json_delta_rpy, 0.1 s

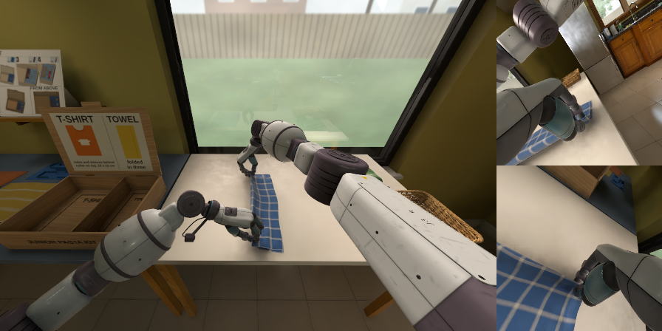R 949 -16 32, -2 -28 -96, 7 96 -28, 0, tips 22 51 151, 30 68 154, 6 65 152. L 572 -15 31, 0 -40 -91, -1 91 -40, 0, tips 21 -49 152, 30 -68 154, 6 -66 152. Base. Head 0 35. Camera 232 0 582, 82 0 -57, 0 -100 0

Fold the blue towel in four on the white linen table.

{"right": {"position": {"x": 0.1, "y": 1.6, "z": 0.2}, "grip": 0.19, "thumb": {"thumb_x": -1.0, "thumb_y": -18.5, "thumb_z": 3.0}, "index": {"index_x": 0.4, "index_y": 12.1, "index_z": 1.5}, "middle": {"middle_x": -0.5, "middle_y": 12.8, "middle_z": 1.0}}, "left": {"position": {"x": 0.0, "y": 2.0, "z": 0.0}, "grip": 0.17, "thumb": {"thumb_x": -0.6, "thumb_y": 17.0, "thumb_z": 3.1}, "index": {"index_x": 0.4, "index_y": -14.4, "index_z": 2.1}, "middle": {"middle_x": 0.0, "middle_y": -8.4, "middle_z": 1.1}}}
